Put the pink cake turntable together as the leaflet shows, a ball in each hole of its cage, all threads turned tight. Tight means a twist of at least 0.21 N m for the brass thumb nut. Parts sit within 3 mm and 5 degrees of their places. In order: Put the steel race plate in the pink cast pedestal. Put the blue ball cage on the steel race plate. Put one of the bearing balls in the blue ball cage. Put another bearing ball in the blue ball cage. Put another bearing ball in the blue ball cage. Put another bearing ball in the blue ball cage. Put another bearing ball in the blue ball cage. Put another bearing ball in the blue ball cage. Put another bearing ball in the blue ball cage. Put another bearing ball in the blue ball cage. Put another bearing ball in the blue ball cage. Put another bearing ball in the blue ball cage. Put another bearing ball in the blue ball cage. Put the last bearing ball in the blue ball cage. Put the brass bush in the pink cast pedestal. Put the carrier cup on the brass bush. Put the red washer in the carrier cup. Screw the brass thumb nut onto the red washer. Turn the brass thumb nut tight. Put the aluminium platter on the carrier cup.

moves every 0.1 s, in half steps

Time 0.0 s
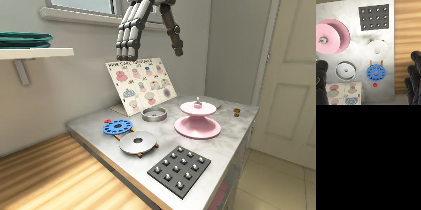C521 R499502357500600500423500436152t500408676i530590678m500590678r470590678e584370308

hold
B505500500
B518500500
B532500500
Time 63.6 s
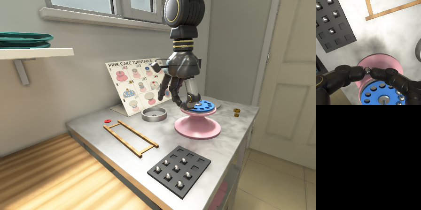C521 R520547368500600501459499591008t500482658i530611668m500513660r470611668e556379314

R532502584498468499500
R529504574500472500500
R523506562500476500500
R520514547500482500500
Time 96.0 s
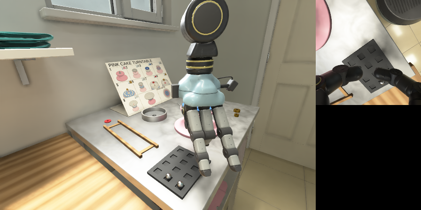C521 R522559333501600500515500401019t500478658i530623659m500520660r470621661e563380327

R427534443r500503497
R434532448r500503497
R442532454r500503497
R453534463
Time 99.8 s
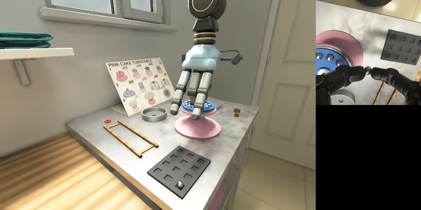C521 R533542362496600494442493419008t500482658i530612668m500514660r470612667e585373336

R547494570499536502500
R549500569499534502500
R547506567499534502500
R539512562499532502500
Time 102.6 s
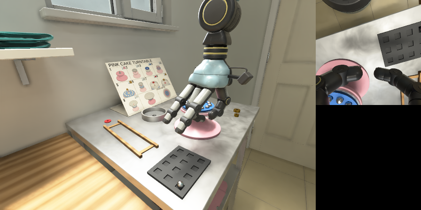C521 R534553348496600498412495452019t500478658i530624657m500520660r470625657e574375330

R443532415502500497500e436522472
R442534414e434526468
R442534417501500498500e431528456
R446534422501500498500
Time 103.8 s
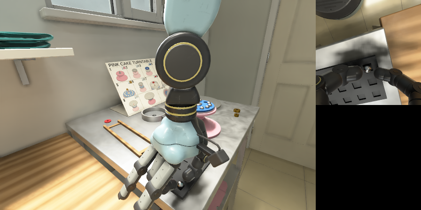C521 R510575314500600500412500452019t500478658i530624657m500520660r470624657e538393308

R500512500
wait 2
Rt500501500m500499500
Rt500505500m500495500
R500500500
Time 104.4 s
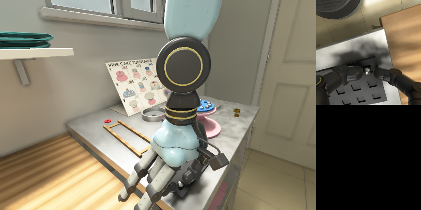C521 R510577314500600500413500452018t500478658i530624657m500520660r470624657e537394308

Rt500505500m500495500
Rt500504500m500495500
Rt500500499m500498500
Ri500498502m500497498r500498502
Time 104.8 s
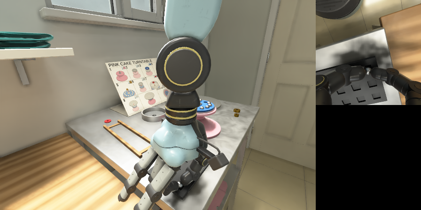C521 R510576314500600500413500452009t500483658i530624657m500515661r470624657e537394308

Ri500494505r500494505
Rt500502499i500493506m500496498r500493506
Ri500492506m500497499r500492506
R500498500500502500500i500493506r500493505
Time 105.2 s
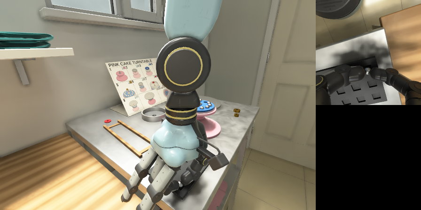C521 R510577314500600500413500452008t500482658i530617663m500514660r470618663e537395308

R502484501i500494504r500494505
R502464504r500496503
R512446524499502502500i500499500r500497502
R525436551499506502500i500499501
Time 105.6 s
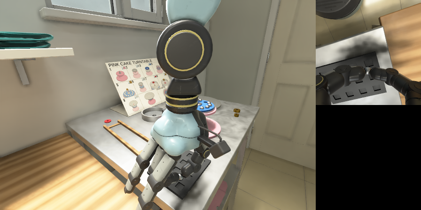C521 R511570316499600500412499453008t500482658i530611667m500514660r470611667e543389309

R537440578499510502500
R543450590498510503500
R547458595498512503500
R549464599498512503500
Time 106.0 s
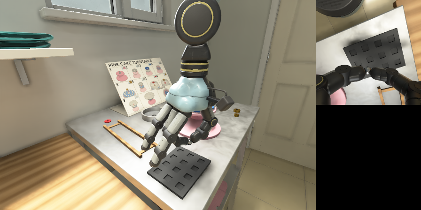C521 R518559332497600499409497459008t500482658i530611668m500514660r470611667e560380322

R547464597499512502500
R546464599499514502500
R546464599498514503500
R547466597498512503500
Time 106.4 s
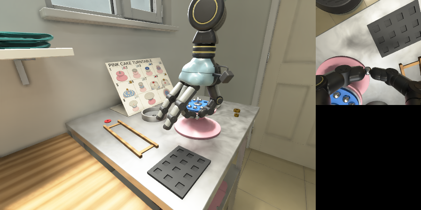C521 R530550356495600498405494469008t500482658i530611668m500514660r470611667e577376334

R547466597499512504500
R545466596499512504500
R547470595499512502500
R545476593499512502500
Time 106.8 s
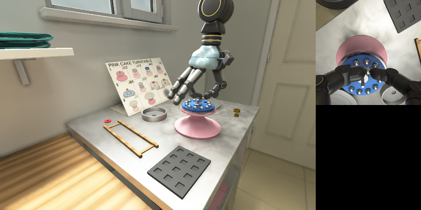C521 R539543374492600498403492477008t500482658i530611668m500514660r470611667e593374342

R539498582500512503500
R533522567500510503500
R519538544
R509544522502502501500
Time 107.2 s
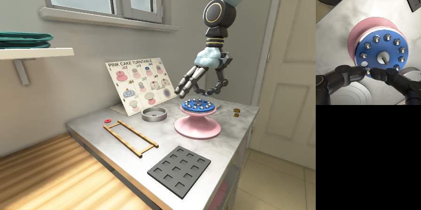C521 R547546391490599498402490484008t500482658i530611668m500514660r470611667e598378351

R502540507
R500530500
R500516500
hold
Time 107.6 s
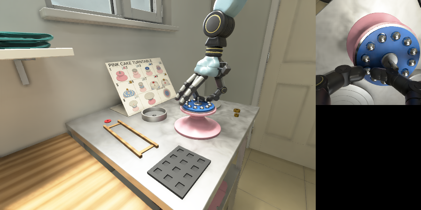C521 R547553392490599499402490485008t500482658i530610668m500514660r470611667e596383355

hold
hold
hold
R500498500500502500500t500501500m500499500
Rt500499500m500501500
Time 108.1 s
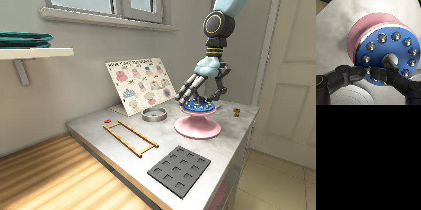C521 R548553392490599499402490485008t500482658i530610668m500514660r470611667e596382355

R500496500
R501478498t500498500
R504456501500494500500t500496500i500507495m500505500r500507495e516474475
R524444508500474500500i500510492m500506500r500510493
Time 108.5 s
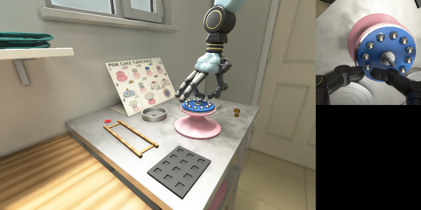C521 R548548392490599499402490484012t500480658i530612667m500515660r470612667e598379352

R542446517500454497500i500511491r500511492
R558464523500440497500i500508494r500507494
R560486523500434497500i500505496r500504497
R562504524500432497500r500502498
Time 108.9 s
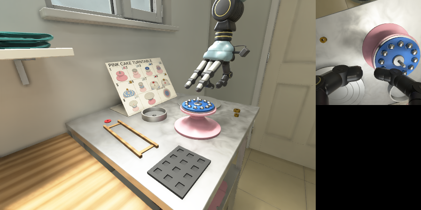C521 R559540396493600496417491445019t500478658i530623658m500520660r470622660e612376352

R562516524502432497500i500501499
R563530522502432497500
R562540521501434498500
R560552523501434498500
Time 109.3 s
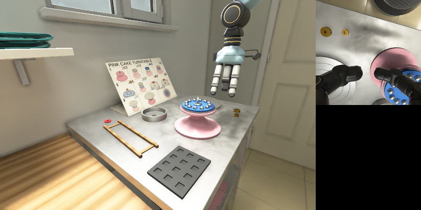C521 R573546401497600494456493410019t500477658i530624657m500520660r470625657e623382360

R562564524504434498500
R560572523504434498500
R557576520503438500500
R551568518503446500500
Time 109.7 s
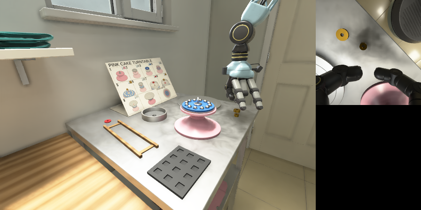C521 R586561406500600495505495400019t500477658i530624657m500520660r470625657e632393371

R541556516504456501500
R530540510503468500500
R521526506503480500500
R510512503503490500500
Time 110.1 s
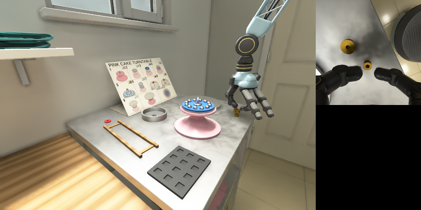C521 R593571409501600496531496405019t500477658i530624657m500520660r470625657e636400376

R503504500
hold
hold
R492510497t500497500m500503500
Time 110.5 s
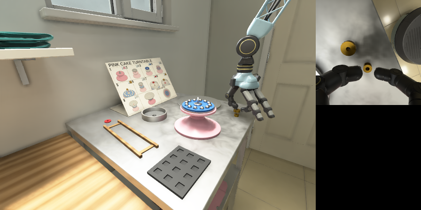C521 R594571409501600497532497405019t500477658i530624657m500520660r470625657e636400376

R486522492t500496500m500504500
R488530496
R496528499
R501522498
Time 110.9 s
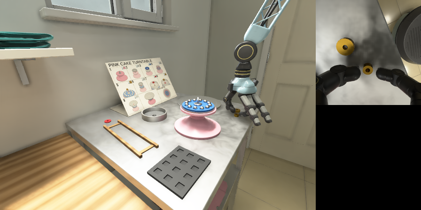C521 R592577408501600497532497405027t500474658i530624657m500524660r470625657e632404379

R498516499
R497508500500500500500
hold
R502500501
